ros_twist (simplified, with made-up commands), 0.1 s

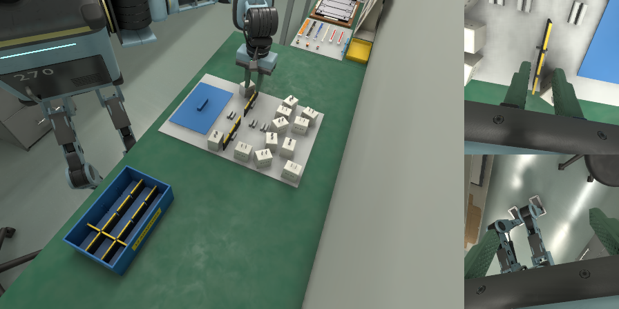R 280 -299 258, 0 0 -100, -26 -97 0, 110. L 324 536 107, 0 0 -100, -77 -64 0, 27. Base. Camera 908 152 682, -51 29 -81, 43 90 5

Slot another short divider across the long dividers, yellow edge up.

right_twist: {linear: {x: 0.000, y: 0.000, z: 0.000}, angular: {x: 0.00, y: 0.00, z: 0.00}}
right_gripper: {position: 0.110}
left_twist: {linear: {x: -0.043, y: 0.032, z: -0.155}, angular: {x: 0.00, y: 0.00, z: 0.00}}
left_gripper: {position: 0.014}
cmd_vel: {linear: {x: 0.000, y: 0.000}, angular: {z: 0.00}}
